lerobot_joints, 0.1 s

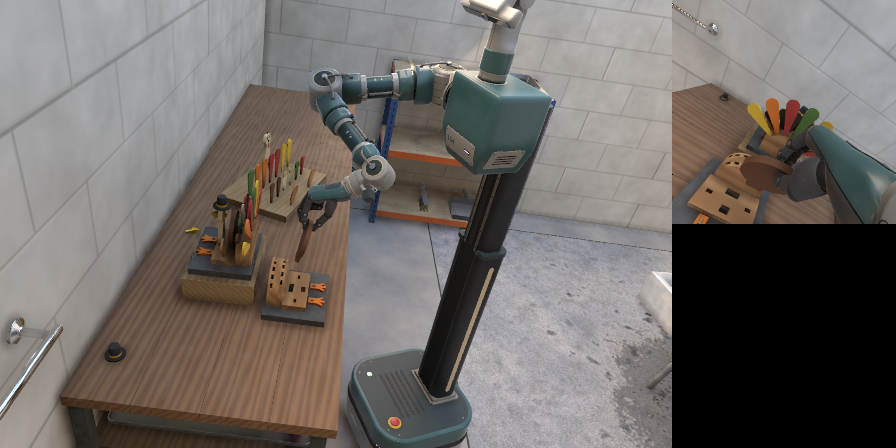R joints 81 21 -112 119 26 -102 131, 488 -1 227, 28 -1 -96, 88 -40 26, 6, tips 15 36 124, 24 57 126, 6 58 125, -10 43 56, -22 41 51. Torso joints 862. Base. Camera 907 1035 960, -36 -76 -54, -93 35 13
{"j1.pos": 81.4, "j2.pos": 21.1, "j3.pos": -111.7, "j4.pos": 119.0, "j5.pos": 25.8, "j6.pos": -102.1, "j7.pos": 130.5, "grip.pos": 6, "thumb_x.pos": 14.8, "thumb_y.pos": 36.5, "thumb_z.pos": 124.4, "index_x.pos": 24.3, "index_y.pos": 57.3, "index_z.pos": 125.8, "middle_x.pos": 6.2, "middle_y.pos": 58.0, "middle_z.pos": 125.1, "ring_x.pos": -9.8, "ring_y.pos": 43.1, "ring_z.pos": 55.8, "little_x.pos": -21.7, "little_y.pos": 41.4, "little_z.pos": 51.2, "t1.pos": 861.7, "forward.pos": 0.0, "left.pos": 0.0, "turn_left.pos": 0.0}

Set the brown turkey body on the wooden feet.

{"j1.pos": 77.1, "j2.pos": 17.9, "j3.pos": -113.9, "j4.pos": 111.8, "j5.pos": 21.5, "j6.pos": -98.4, "j7.pos": 131.6, "grip.pos": 0, "thumb_x.pos": 17.9, "thumb_y.pos": 63.2, "thumb_z.pos": 113.0, "index_x.pos": 21.1, "index_y.pos": 42.7, "index_z.pos": 120.0, "middle_x.pos": 5.4, "middle_y.pos": 46.1, "middle_z.pos": 119.3, "ring_x.pos": -10.0, "ring_y.pos": 43.3, "ring_z.pos": 55.5, "little_x.pos": -21.0, "little_y.pos": 40.5, "little_z.pos": 51.9, "t1.pos": 862.1, "forward.pos": 0.1, "left.pos": 0.0, "turn_left.pos": 0.0}
